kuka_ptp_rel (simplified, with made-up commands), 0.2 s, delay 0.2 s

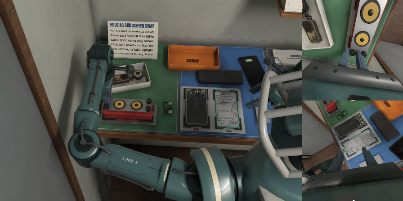R joints 125 44 -103 134 -83 50 35, 349 -29 136, 30 51 -81, 86 -51 -1, 57. L joints 91 65 -79 82 89 -102 -88, 488 433 69, 1 0 -100, -96 27 -1, 22. Torso joints 284. Base. Camera -308 417 1010, 62 -11 -77, -17 -98 0

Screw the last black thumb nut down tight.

R: PTP_REL {A1 0.06, A2 0.00, A3 0.07, A4 -0.07, A5 0.17, A6 0.06, A7 -0.08}
L: PTP_REL {A1 -0.70, A2 -0.16, A3 1.12, A4 -0.05, A5 -0.48, A6 -0.55, A7 23.75}
